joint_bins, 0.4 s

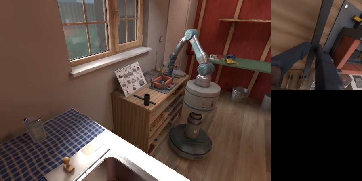R joints -24 36 113 17 37 -41, 449 240 56, -15 13 -98, -76 62 20, 19. Torso joints 170. Base. Camera -1338 847 822, 87 -7 -48, -8 -100 1

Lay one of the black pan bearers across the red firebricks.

127 117 128 124 138 134 0 128 128 128 128
